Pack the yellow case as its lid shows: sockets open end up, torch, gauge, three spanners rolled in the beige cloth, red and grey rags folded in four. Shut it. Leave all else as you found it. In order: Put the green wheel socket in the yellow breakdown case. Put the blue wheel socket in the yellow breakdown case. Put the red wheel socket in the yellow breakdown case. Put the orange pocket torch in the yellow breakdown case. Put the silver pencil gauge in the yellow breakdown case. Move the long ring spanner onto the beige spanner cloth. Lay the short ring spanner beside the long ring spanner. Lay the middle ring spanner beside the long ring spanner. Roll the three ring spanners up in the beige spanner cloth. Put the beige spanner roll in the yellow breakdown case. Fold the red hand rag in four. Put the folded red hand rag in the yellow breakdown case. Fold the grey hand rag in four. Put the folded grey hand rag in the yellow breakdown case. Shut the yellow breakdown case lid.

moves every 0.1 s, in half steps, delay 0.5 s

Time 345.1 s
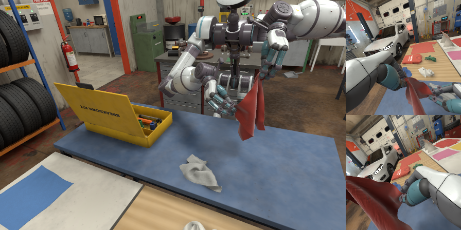C531 R552606431565552444436496423000t521548654i531563655m506561655e483635570 L579571428470593478499523597000t520452654i530437655m506440654e708545491

R487474512511494524500e478440481 L511520484502516496500
R487474512511492524500 L511522484502518496500
R488474511512492526500e489464488 L511524484502518496500e512504506
R488476511512492526500e491446482 L511522484502516496500
R490474510512494526500e487438482 L512522483502516496500
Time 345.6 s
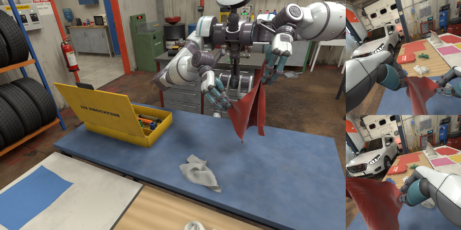C531 R547601434555570455442494419000t521548654i531563655m506561655e476620565 L581575426470594486515520597000t520452654i530437655m506440655e712548493

R486472511509494526500 L512522483502516496500
R490478513511492524500 L511524484500516497500
R488476511511492524500 L510518483502516499500
R490476510511494524500 L509518486502514499500
R490478510509494523500 L507516490500512497500
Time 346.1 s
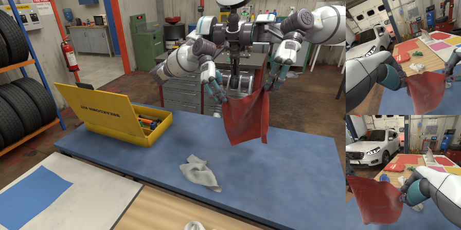C531 R543596437540585466449490415000t521548653i531563655m506561655e473607561 L584580422472596492530517594000t519452654i530437655m506440655e715550494

R493482508506496518500 L505512494500508497500
R495488506504496512500 L502506496502506499500
L500502497
hold
L500500500
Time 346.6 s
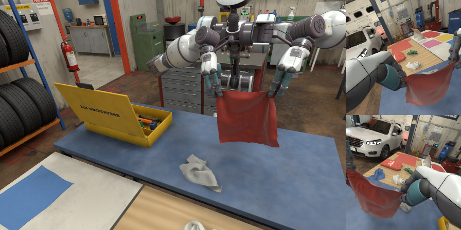C531 R539590441522594475456487411000t521548653i531564655m506561654e471594557 L587586418474596497543515589000t519452654i530437655m506440655e716553494

hold
hold
hold
hold
hold
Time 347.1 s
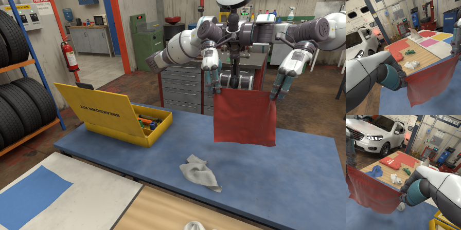C531 R538587442514597479460486410000t521548653i531564655m506561654e471589556 L587587417475597499548514587000t519452654i530437655m506440655e716553494

hold
hold
hold
hold
hold
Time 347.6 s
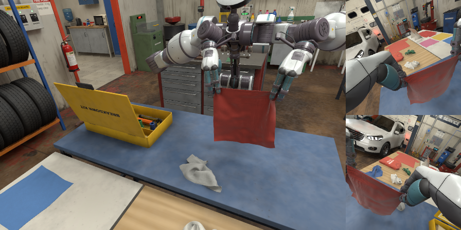C531 R538587442514597479460486410000t521548653i531564655m506561654e471589556 L587587417475597499548514587000t519452654i530437655m506440655e716553494

hold
hold
hold
hold
hold
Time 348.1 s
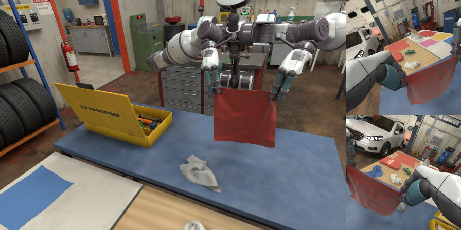C531 R538587442514597479460486410000t521548653i531564655m506561654e471589556 L587587417475597499548514587000t519452654i530437655m506440655e716553494

hold
hold
R493502500 L494504499
R484506499 L484508499
R472512499 L472514499
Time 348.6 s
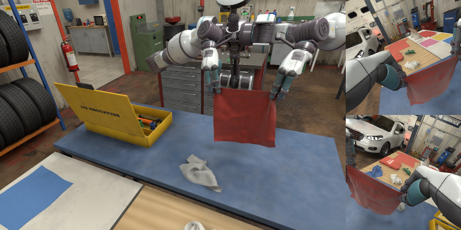C531 R538587442514597479460486410000t521548653i531564655m506561654e471589556 L587587417475597499548514587000t519452654i530437655m506440655e716553494

R462516499 L462516499
R453520500e476504525 L456520498
R450520500 L452522499e464494479
R450520500 L452522499
R452520499 L454520499
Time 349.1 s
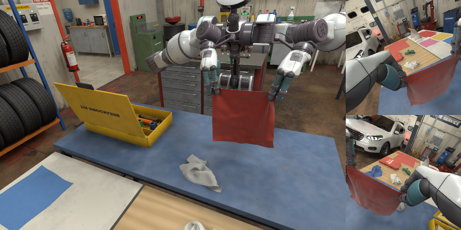C531 R535588442514597479460486410000t521548653i531564655m506561654e470590557 L585589417475597499548514587000t519452654i530437655m506440655e714554493

R456522501 L457524499
R458522504 L460526503
R466528511 L467530509
R473536517 L475538516
R482538523 L483540520
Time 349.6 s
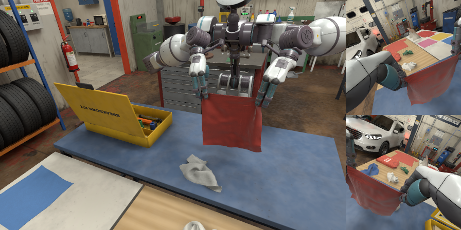C531 R524593442514597479460486410000t521548653i531564655m506561654e465591562 L574593417475597499548514587000t519452654i530437655m506440655e707553489

R490538527 L491542524e499510498
R498538531 L497540527e507508502
R507536532503500500500e489514526 L505536531502500499500e511508504
R513534535504500499500e489512523 L512534533e516510508
R516532535e491514522 L516534535502500499500
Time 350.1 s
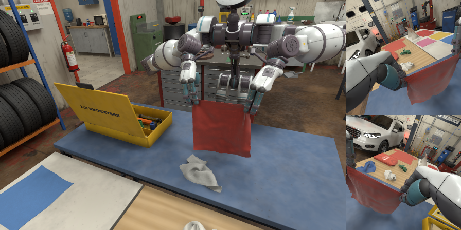C531 R515601445514597479460486410000t521548653i531564655m506561654e460597571 L565603420475597499548514587000t519452654i530437655m506440655e700556485

R520536537503500498500 L517538537503500498500
R519530536503498498500 L516530535503502498500
R516532535 L519532536
R516534535504500499500 L519532536503502498500
R519534536504500499500 L519532536
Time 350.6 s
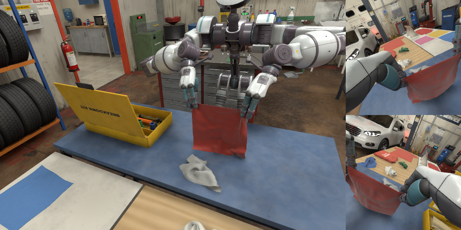C531 R516609452514597480460487409000t521548653i531564655m506561654e457600576 L566611427475597499548513587000t519452654i530437655m506440655e702558486

R519532536 L517532537504500499500
R517534537504498499500 L517534537504500499500
R516532535e494510522 L516530535503500498500e517504510
R517532537503500498500e494510519 L519530536503502498500e517502512
R517530537505500496500 L517530537503502498500
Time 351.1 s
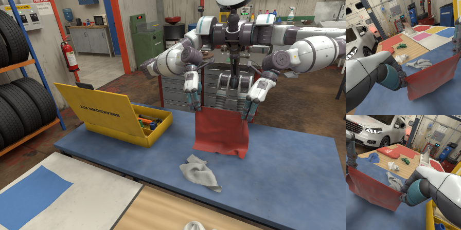C531 R520618462515597482460490409000t521548653i531564655m506561654e456606582 L570620436477597501549510587000t519452654i530437655m506440655e708562488

R517532537506498498500 L519534538506502498500
R519528536504498499500 L519530536506500498500
R519532536504498499500 L520532537505500496500
R519532536504500499500 L517530537503502498500
R517532537506500498500 L517530537503502498500
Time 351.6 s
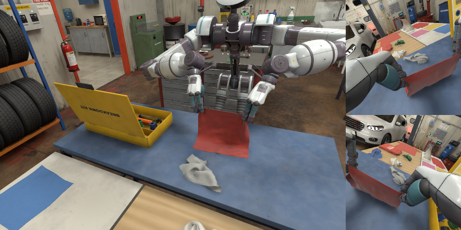C531 R526628472517597486460493408000t521549653i531564655m506561655e454611588 L576629447479598504549507587000t519452654i530437655m506440655e714564492

R519532538 L517530537
R517530537503498498500e496508521 L519530538505500496500e516502511
R519530538503498498500 L519530538
R519526538506498498500 L519528538506502498500
R520526540 L520526540
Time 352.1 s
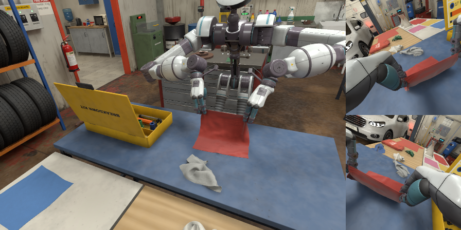C531 R530636482518598489461497408000t521549653i531564655m506561655e454616593 L581637456480598508550503586000t519452654i530437655m506440655e718568495

R520524540504500499500 L521524539505502496500
R521524542506500498500 L521522539
R519520538 L520522540505500496500
R516520535503498498500 L517520537
R512516526503498498500 L513516528504502499500
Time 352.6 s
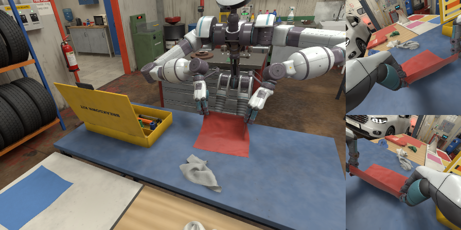C531 R535642491520598493462501407000t521549653i531564655m506561655e454618597 L585643465482598511551500586000t519452654i530437655m506440655e722569497

R508510517e498498507 L509510518e506496505
hold
R501502502
hold
hold
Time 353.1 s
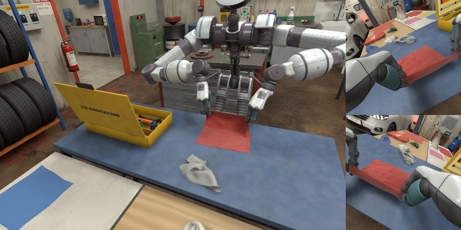C531 R540648501521598496463504407000t521549653i531564655m506561655e454622603 L590649476484598514551496586000t519452654i530437655m506440655e726572502

R499496496 L499496496
R496492491503500500500 L496492491502500499500
R490484480 L492484483
R487480470504498499500 L489480476503500498500
R485476464 L487476470503500498500
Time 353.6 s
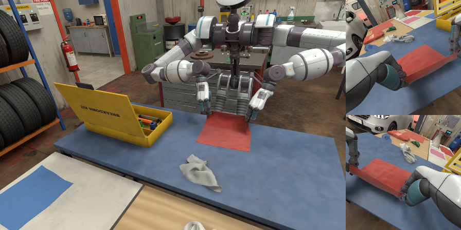C531 R540649502522598496463505407000t521549653i531564655m506561655e453622603 L591650477484598515552495585000t519452654i530437655m506440655e727571502

R484476462503500498500 L485476464505502496500
R483480460505500496500 L484480462505502496500
R482486459508498497500 L484486462508502497500
R481494457509498496500e504482472 L483492460509502496500
R481496454509498496500 L482496456511502494500e467486475
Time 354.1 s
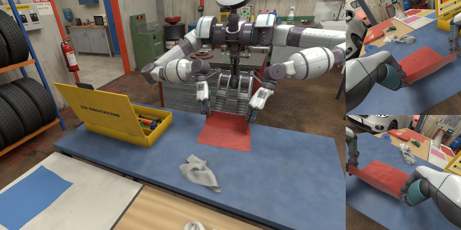C531 R539645497522598499464507407000t521549653i531564655m506561655e454620600 L589646473486598517552493585000t519452654i530437655m506440655e725570500

R481500454509498496500 L482500456510502493500e460486473
R481502454509498496500 L482504456510502493500e464490475
R481508457510498497500 L483510460511502494500
R483514458510496497500 L483516460511502494500
R485518459511496494500 L484520462511504494500
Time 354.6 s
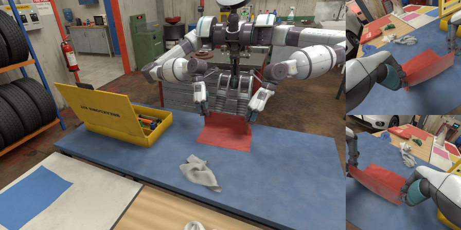C531 R534642487525597505465514407000t521549653i531564655m506561655e455617593 L585643464489597523553486584000t519452654i530437655m506440655e719567496

R483522460511498494500 L484524462508504494500
R481524462509498496500 L485524464508502494500
R483524463509498496500 L486526468508502494500
R486524468508498497500 L489524471509502496500
R490526473508498497500 L491526477506502495500e469502485
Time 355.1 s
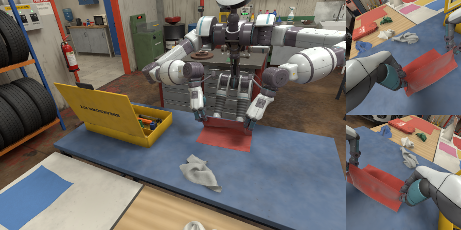C531 R530643476528595515468524408000t521549653i531564655m506561655e458614585 L581645453495594533553475581000t519452654i530437655m506440655e709566489

R492528476506500498500 L491526482505500496500
R492528479504500499500 L492526483503500498500
R491528482504498499500 L492526483503502498500
R492528483506498498500 L492526483505502496500
R494526485e509500488 L492524483
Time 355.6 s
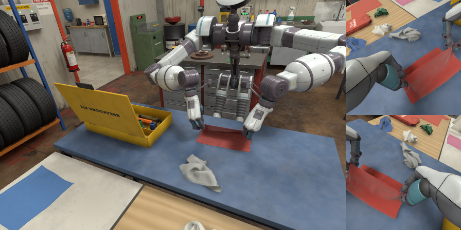C531 R526650467532591525472535411000t521549653i531564655m506561655e463615577 L577652445501591541554465577000t519452654i530437655m506440655e697568483

R494524485503500498500e508498491 L494522485504500499500
R494516489 L497518490503500498500
R497512492502500499500 L498512494
hold
hold
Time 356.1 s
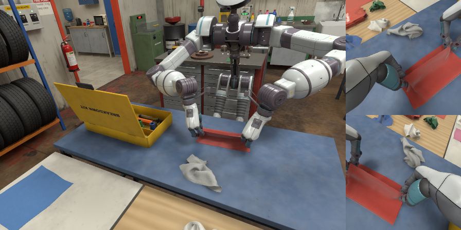C531 R524657462533589530473540412000t521549653i531564655m506561655e466616574 L575658441504590544554460575000t519452654i530437655m506440655e691571480

hold
hold
Ri498486495
R499500498t502512496i499493497m500499498 L499498498t503487495i499507497m500500498
R499498498t501498499i499506499m500510500 Lt502501498i499493500m500488500
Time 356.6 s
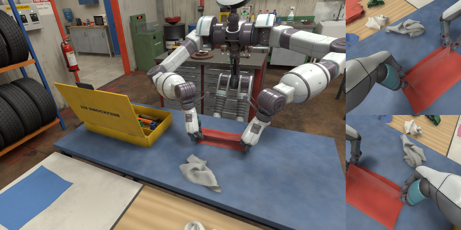C531 R523660460534589531473541413000t521549653i531564655m506561655e468616572 L575661439505589546553459574000t519452654i530437655m506440655e689572480

R499496498t501488500i500515500m500516500 L500496497t502511500i499486501m500482500
R499496498t501486500i499516500m500513499 L500496497t502514500i500483500m500483500
R500496497t500488501i500513500m500511500 Li500486500
R500498497t500495500i500505499 L499498498t500505500i500494499m500496500
R499498498t500499500i500500499m500503501 L499498498
R499498498i500499500 L498498497i500501500
R499498498 L499498498
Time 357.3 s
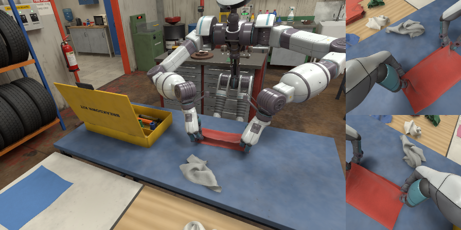C531 R523659460534589531473541413003t521547653i530569655m506570654e468616572 L575660439505589546553459574003t520453653i530432655m506430654e689572480

hold
hold
hold
R498498497t500496500i500504500m500504500 L499500498t500503500i500497500m500497500
R497496492t500493500i500507500m500507500 L496498495t500506500i500493500m500493500
